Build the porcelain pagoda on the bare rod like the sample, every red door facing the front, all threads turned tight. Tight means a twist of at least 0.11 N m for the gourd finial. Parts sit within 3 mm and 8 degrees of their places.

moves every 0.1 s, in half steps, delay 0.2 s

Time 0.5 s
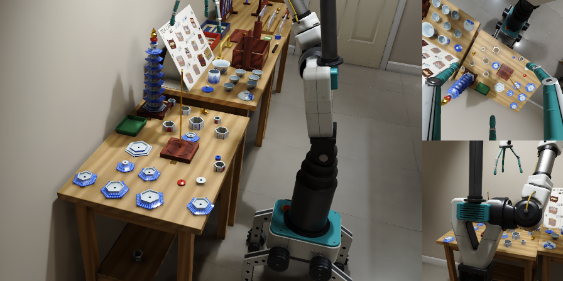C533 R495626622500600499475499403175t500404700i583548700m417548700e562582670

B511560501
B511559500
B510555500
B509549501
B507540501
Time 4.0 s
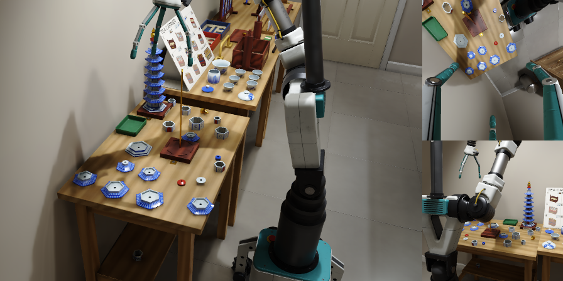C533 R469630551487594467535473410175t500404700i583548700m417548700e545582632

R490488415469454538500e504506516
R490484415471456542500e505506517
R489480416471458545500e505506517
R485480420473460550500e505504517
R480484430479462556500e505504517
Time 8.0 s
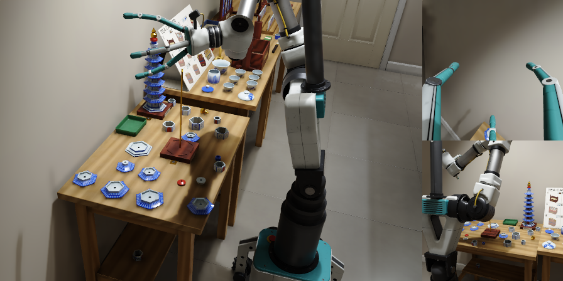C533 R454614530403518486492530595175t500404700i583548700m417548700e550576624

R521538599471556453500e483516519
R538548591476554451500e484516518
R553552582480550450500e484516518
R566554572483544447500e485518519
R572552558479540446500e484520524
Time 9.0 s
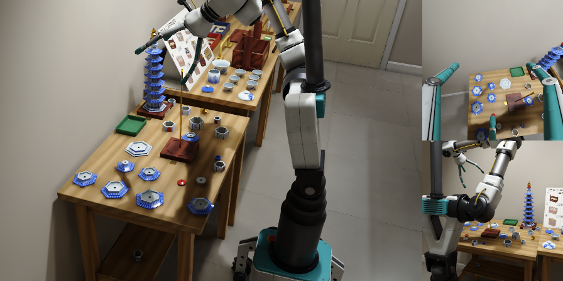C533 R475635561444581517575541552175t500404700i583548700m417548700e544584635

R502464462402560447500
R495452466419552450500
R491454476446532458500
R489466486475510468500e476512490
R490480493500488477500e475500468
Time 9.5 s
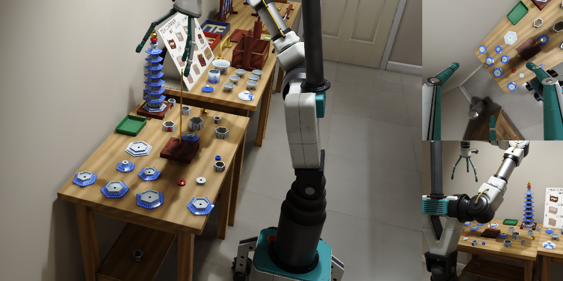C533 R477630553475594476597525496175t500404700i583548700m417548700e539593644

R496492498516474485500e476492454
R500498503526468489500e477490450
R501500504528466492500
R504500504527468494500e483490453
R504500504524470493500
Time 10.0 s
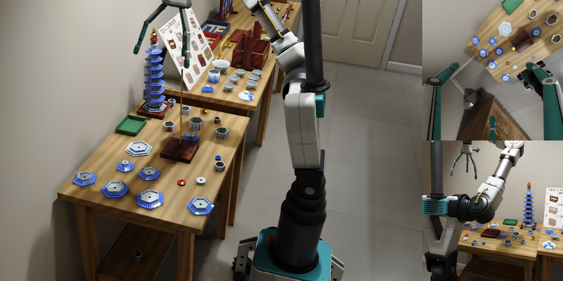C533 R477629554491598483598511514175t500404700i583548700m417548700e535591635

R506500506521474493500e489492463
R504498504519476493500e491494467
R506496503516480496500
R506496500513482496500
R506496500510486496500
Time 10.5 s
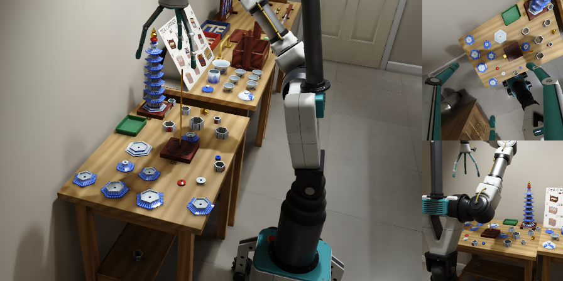C533 R478629556497600495594504533175t500404700i583548700m417548700e533589627

R504498499507488496500
R503498500506492497500e497498489
hold
hold
hold
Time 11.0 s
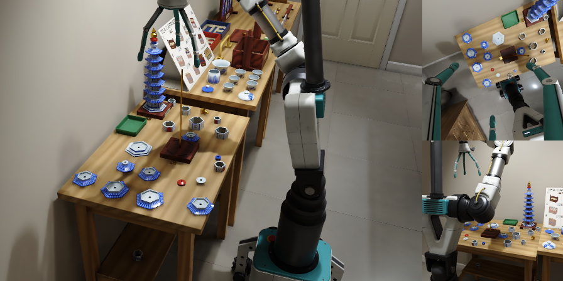C533 R479629557500600499592500539175t500404700i583548700m417548700e532589624

R502498496
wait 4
R503498494
R504496493
hold
hold
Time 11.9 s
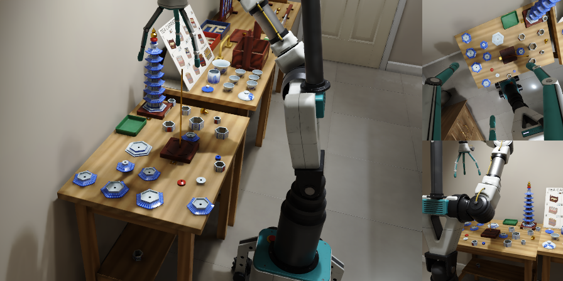C533 R479628556500600500592500539175t500404700i583548700m417548700e532588624

hold
R488520511500504500500t500501500i499500500m501500500
R474542528500510500500t500507500i494497500m506497500
R457570547500516500500t500512500i490494500m510494500e481534543
R445586561500520500500t500511500i490494500m510494500e481542552
R442598564500522500500t500511500i491494500m509494500e479546553
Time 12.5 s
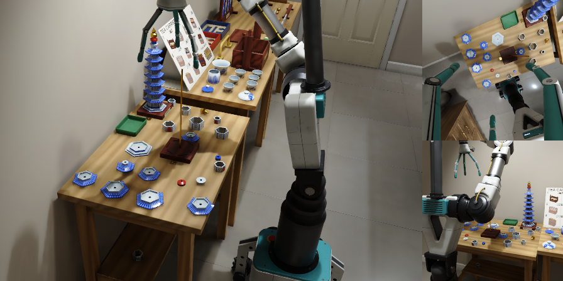C533 R476634560500600500594500535163t500412700i576544700m424544700e530591627

R441604565500522500500t500511500i491494500m509494500e479550553
R444610562500522500500t500511500i491495500m509495500e478552549
R448614558501522501500t500511500i490495500m510495500e481552546
R452618554501524501500t500511500i490495500m510495500e481554543
R455622549501524501500t500511500i490494500m510494500e479556539
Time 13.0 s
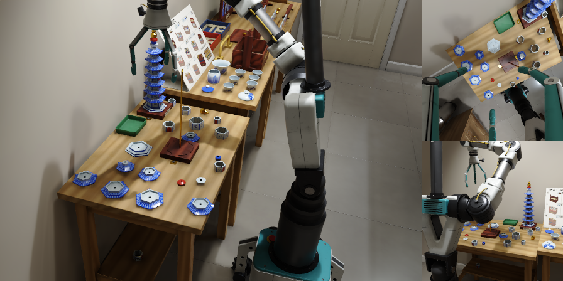C533 R465653572500600499598500522130t500429700i562536700m438536700e527600638

R458624546500524500500t500511500i490494500m510494500e478560538
R461624543500522500500t500511500i490494500m510494500e478558532
R462626542500522500500t500510500i490494500m510494500e480560531
R464628540501522501500t500509499i489493499m511494499e480562528
R464630540501524501500t500501500i499500500m501500500e478562524
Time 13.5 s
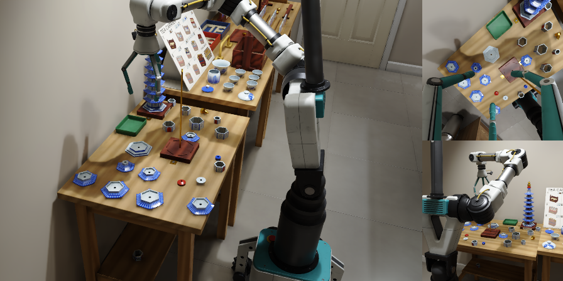C533 R455679583501600500600499505092t500448700i545526700m454526700e523611645

R462628539501524501500t500501500i501500500m499500500e478564521
R464628537501522501500t500499500i502501500e477562514
R467628537501522501500t500501500e479562512
R471626533501520501500m501500500e480562511
R477618528499516501500e480560508
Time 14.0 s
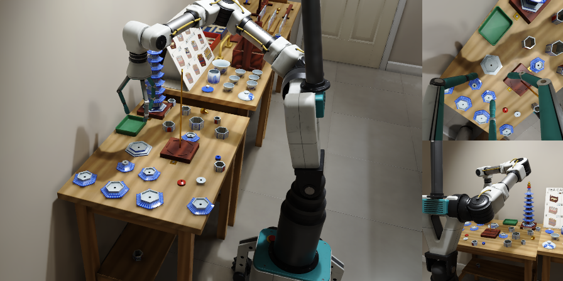C533 R447708592501600500599499487082t500453699i541523699m459523700e519623648

R484598518499512501500e483554505
R490576510
R497548503
hold
R501506499501500501500
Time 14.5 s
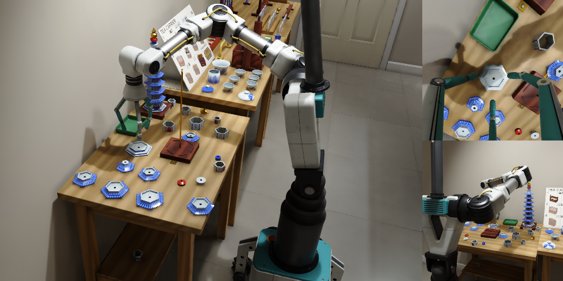C533 R443727596501600500598499479081t500453700i541523699m459524700e516633649

hold
hold
hold
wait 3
R503524494
R504550493
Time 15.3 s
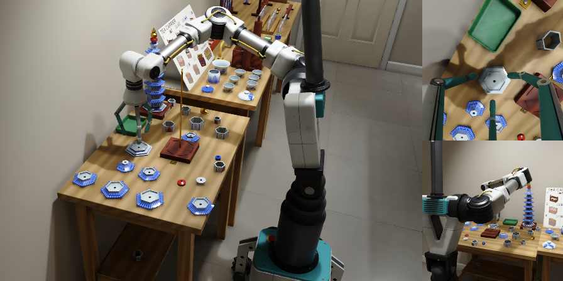C533 R443729596500600500598500479081t500453700i541523699m459524700e516633650

R506564494
R503554497
R503534497
hold
hold
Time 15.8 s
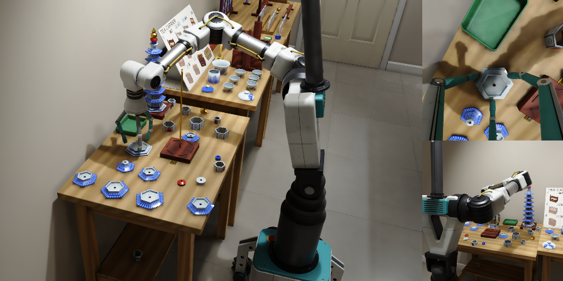C533 R444739596500600500598500479081t500453700i541523699m459524700e514639650

Rt500503500i497499500m502498500
Rt500508500i493496500m507496500
Rt500512500i490494500m510494500
Rt500512500i490494500m499500500
Rt500512500i500501500
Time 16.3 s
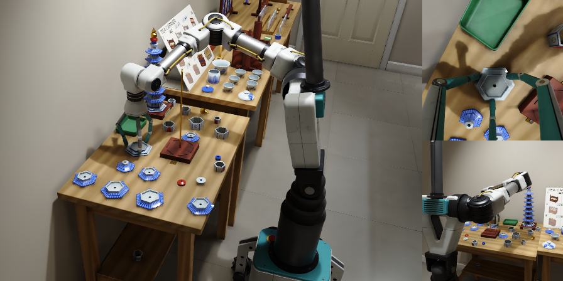C533 R444739595500600500598500479070t500462700i537521700m462521700e514640650

Rt500512500
Rt500502499i497498499m504499499
Rt500503498i489494498m510495498
Rt500504498i487492498m512493498
Ri490495499
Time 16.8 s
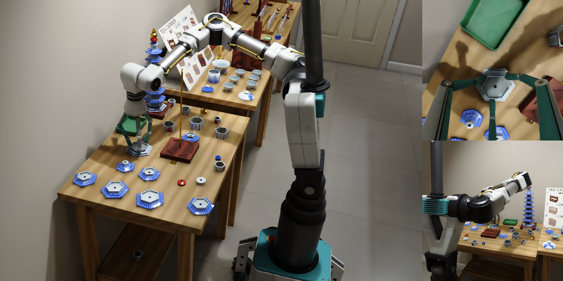C533 R444739596500600500598500479059t500472699i533519699m463521699e514640650

Rt500507499i490495499m511495499
hold
hold
R501500499
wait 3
R501498499
hold
R501496499e500494497
R501480499i490494498m510494499
R501460499
R503430497500504500500
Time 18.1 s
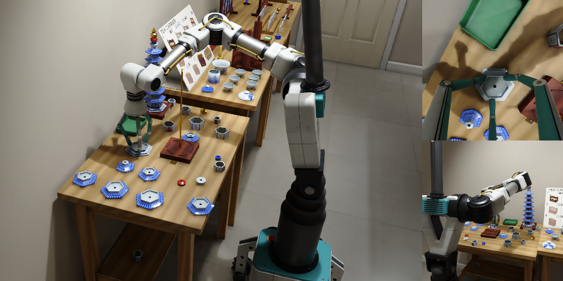C533 R444739596500600500598500479057t500473699i532518699m464520699e514638649

R506404497500510500500
R511382497500520500500e520444503
R518372499500530500500e527434505
R526364498500540500500e528430501
R530362496500546500500e534428504
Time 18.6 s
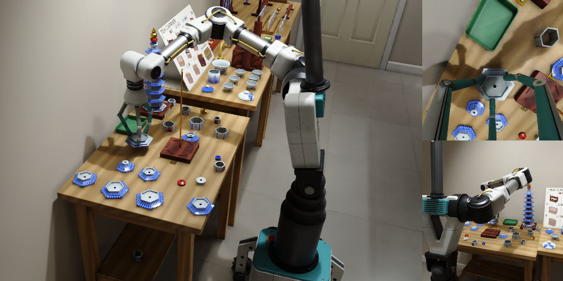C533 R445723596500600500596500473057t500473699i532518699m464520699e518629650

R531360498500552500500e537430501
R531360498501554499500e535430494
R531360498501554499500e536432491
R531358498501554499500m509493498e534434487
R533356496500552500500e537432484
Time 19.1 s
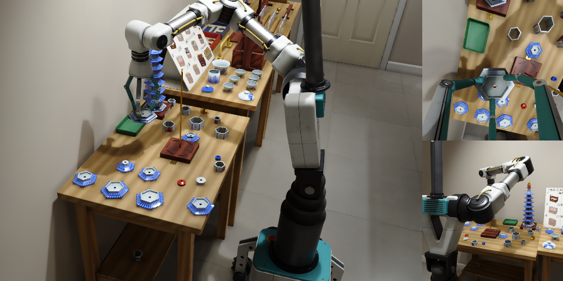C533 R450696596500600500581500442057t500473699i532518699m464520699e525614650

R533360496500552500500e536438482
R535370497500548500500e537442484
R541382497500546500500e537448487
R545388498500542500500e540448487
R548392498499542499500e540452487
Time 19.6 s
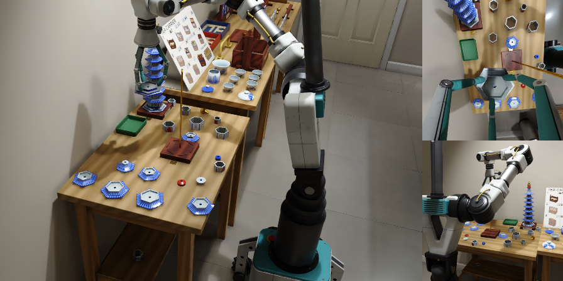C533 R457668596500600500555500417057t500473699i532518699m463519699e534600647

R550396497499540499500e540454487
R551404495501538499500e540460490
R550432497501528499500e535470497
R544460497501518499500
R530484499500510500500i491494498m510495498
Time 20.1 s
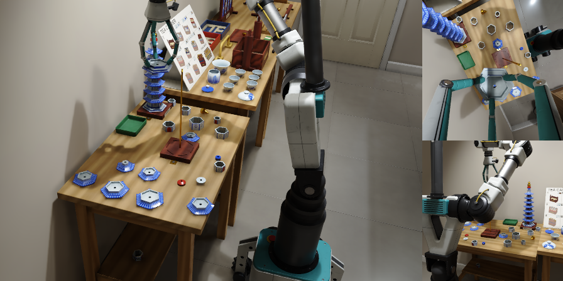C533 R467646595500600500528500404057t500473699i531518699m463519699e543590645

hold
hold
R504496496
hold
hold
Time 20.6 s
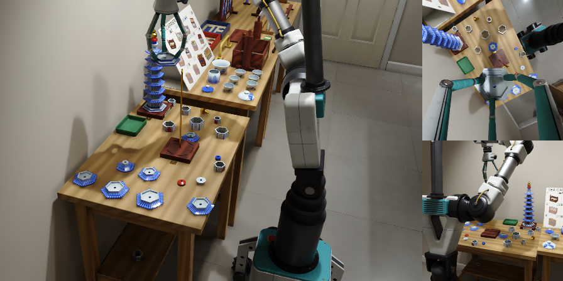C533 R471645595500600500523500403057t500473699i532517699m464520699e546589646

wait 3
R520502498
R538506497499500499500
R561508497e519516540
R572510497e523520547
R567510497
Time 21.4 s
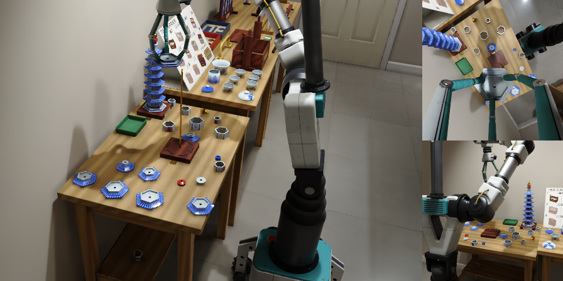C533 R477646595500600499523499403057t500473699i532517699m464520699e548590649

R552508497500502497500
R533504496
hold
R507498496
Ri490494498m509493498
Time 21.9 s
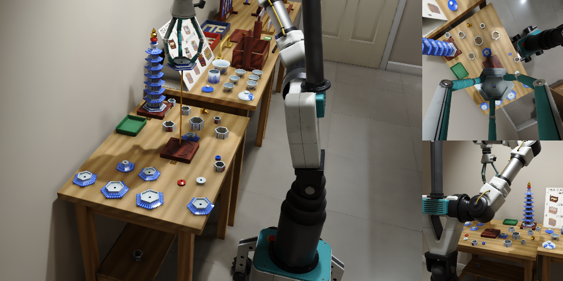C533 R485648595501600499523499403057t500473699i532517699m464520699e552592654

hold
hold
R503510497500498503500
R503526497
R504542499498500504500e494530528
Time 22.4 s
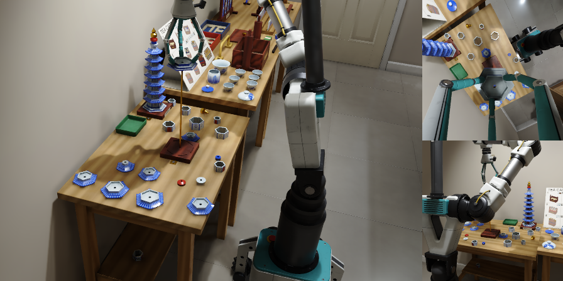C533 R485649595501600499523499403057t500472699i532517699m463519699e552592655

R503552500494500503500e488546539
R501562501491500503500
R504572502489500503500
R504578502487500504500
R504582502486500505500
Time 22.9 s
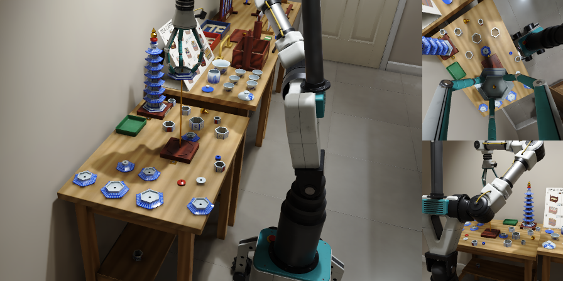C533 R485660595499600496523496403057t500472699i532517699m463519699e551599661

R503582503486500505500i491493498m510495498e512550547
R503582503486500505500
R504586502489500503500
R504590499491500503500
R503596500e495548527
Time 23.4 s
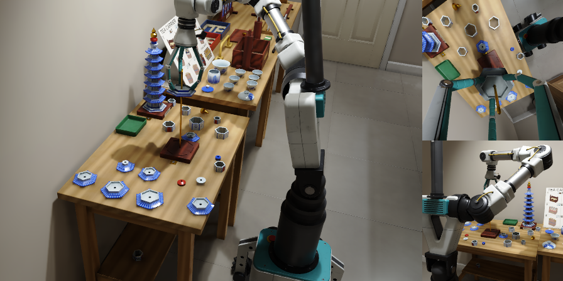C533 R486677596496599486523487404057t500472699i532517699m464520699e553609670

R501598499e491542520
R503600497e487540515
R503602497i490495498m509493499e486540514
R503602497
R501602499
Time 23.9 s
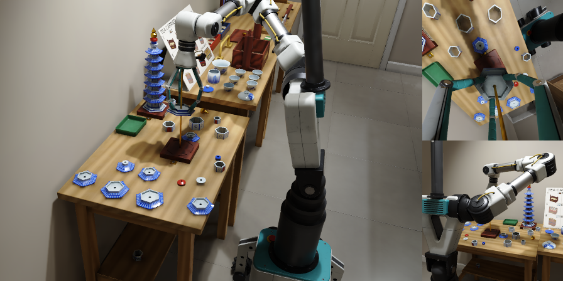C533 R486700596495599484524486404057t500472699i532517699m464519699e551617674

R501602499
R503602500e479544507
R504602499
R504598499
R503582497
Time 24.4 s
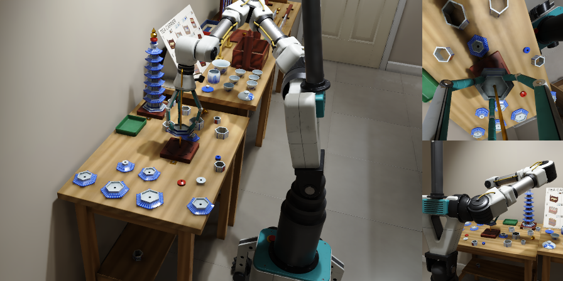C533 R486721596495599484524486404057t500472699i532517699m463519699e546626676

R501562499
R501534499i492493498
R503516497t500505499i494495499m508496499
Rt500502500i498498500m503499500
Rt500499500i500501500m499500500
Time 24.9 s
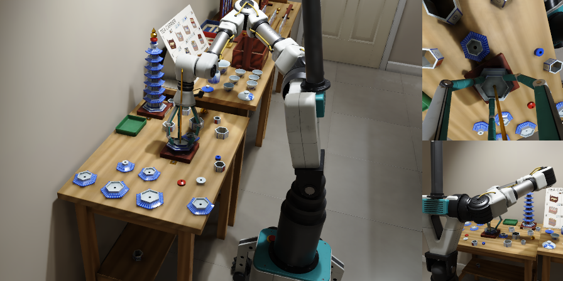C533 R486732596495599484524486404058t500472699i532517699m463519699e543632676

Rt500499500i501501500m499500500
Rt500498500i502501500m498501500
Rt500491500m498502500
Ri500501500m500501500
Ri499500500m502500500
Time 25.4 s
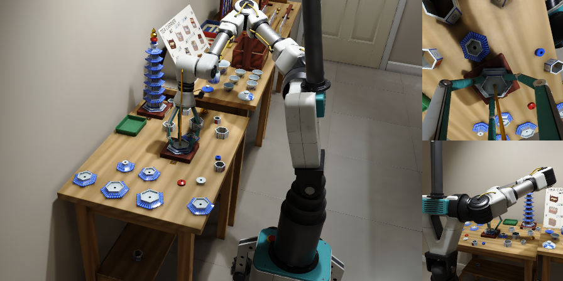C533 R486732596495599484524486404063t500468699i534519699m462520700e543633676

Rt500495500i502502500m500501500
R501502499t500491500i507504500m495504500
R501506499t500491500i508505500
R501508499i505503500m498502500
R501508499
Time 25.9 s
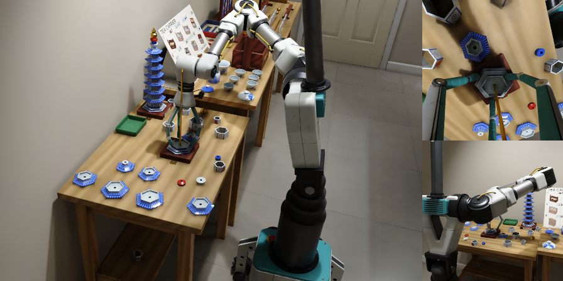C533 R486732596495599484524486404080t500454699i539523699m458524700e543633676

R500506497
hold
hold
hold
hold
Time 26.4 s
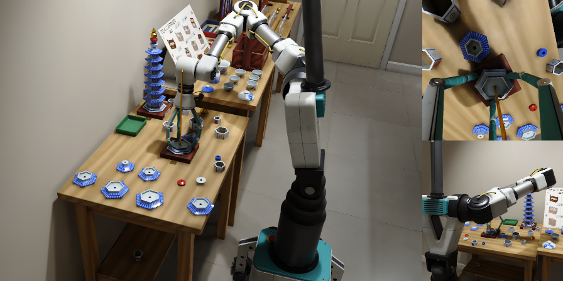C533 R486734596495599484524486404082t500453699i541524699m458524700e543634676

hold
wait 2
R501498499501500501500
R499498499501500504500
R497498500
R497498500501500504500
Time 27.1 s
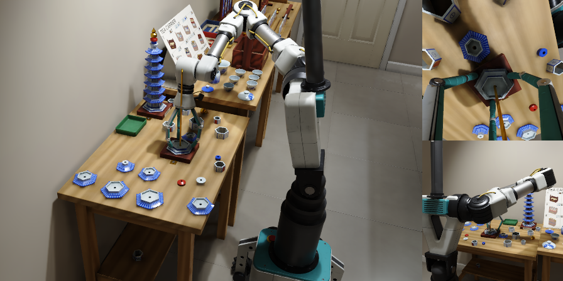C533 R485734596494599484524486404082t500453699i541524699m458524700e543634676

hold
hold
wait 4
R499496499
hold
hold
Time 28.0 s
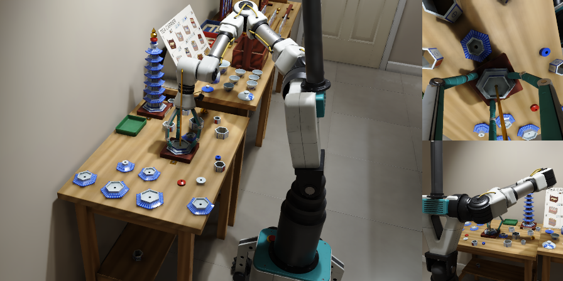C533 R485734596493599485524487404083t500453699i541524699m458524700e543634677

hold
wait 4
R510478513e524492513
R516456531t500503500i498499500m502498500e546480522
R531436561501496501500t500505500i493496500m507496500
R541430583503488500500t500505500i496497500m509495500
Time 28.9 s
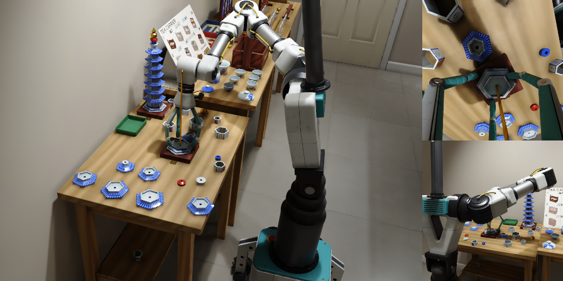C533 R485731598493599485524487404081t500453699i541524699m459524700e546632678

R541434589504466499500t500505500i496497500m504498500
R532442580506442497500t500505500i496498500m503498500
R523452564507424496500t500502500m504498500e538500514
R514460553509416495500t500506499i491495498m510494498e518492505
R512468547509414495500t500502500i498499500m502499500
